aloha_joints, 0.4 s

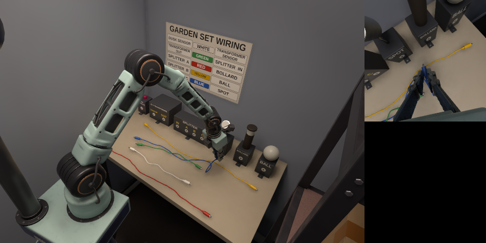R joints 21 36 -15 104 22 23 -20, 519 -316 87, 28 -18 -94, -52 -85 1, 12. Torso joints 345. Base. Camera -257 -420 857, 74 29 -60, 40 -91 6
[0.369, 0.629, -0.262, 1.818, 0.390, 0.395, -0.347, 0.09, 0.345, 0.000, 0.000, 0.000]

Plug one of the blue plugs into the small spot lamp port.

[0.460, 0.691, -0.099, 1.738, 0.363, 0.410, -0.563, 0.00, 0.345, 0.000, 0.000, 0.000]
